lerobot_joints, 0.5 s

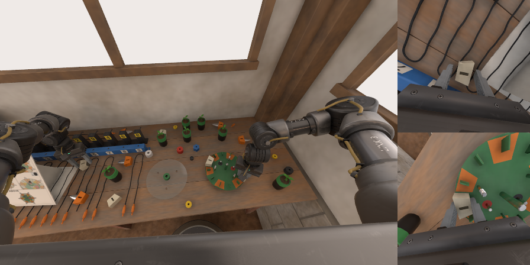R joints 81 35 -116 121 -66 -21 20, 382 -239 876, 0 0 -100, 46 89 0, 31. L joints 78 43 -130 34 -62 36 -69, 493 612 857, -17 -7 -98, -37 93 0, 50. Torso joints 832. Base. Head -3 50. Camera 127 -3 1523, 64 -3 -77, -5 -100 0
{"right_j1.pos": 81.5, "right_j2.pos": 35.0, "right_j3.pos": -116.1, "right_j4.pos": 120.9, "right_j5.pos": -66.1, "right_j6.pos": -21.5, "right_j7.pos": 20.3, "right_grip.pos": 28, "left_j1.pos": 77.6, "left_j2.pos": 42.9, "left_j3.pos": -129.8, "left_j4.pos": 33.7, "left_j5.pos": -62.5, "left_j6.pos": 36.3, "left_j7.pos": -69.0, "left_grip.pos": 45, "t1.pos": 832.0, "forward.pos": 0.0, "left.pos": 0.0, "turn_left.pos": 0.0, "pan.pos": -2.7, "tilt.pos": 50.0}

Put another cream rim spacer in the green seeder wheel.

{"right_j1.pos": 81.3, "right_j2.pos": 34.9, "right_j3.pos": -116.1, "right_j4.pos": 120.7, "right_j5.pos": -66.0, "right_j6.pos": -21.5, "right_j7.pos": 20.1, "right_grip.pos": 45, "left_j1.pos": 77.7, "left_j2.pos": 43.2, "left_j3.pos": -129.6, "left_j4.pos": 34.0, "left_j5.pos": -62.6, "left_j6.pos": 36.0, "left_j7.pos": -69.0, "left_grip.pos": 0, "t1.pos": 832.0, "forward.pos": 0.2, "left.pos": 0.0, "turn_left.pos": 0.0, "pan.pos": -2.6, "tilt.pos": 50.0}
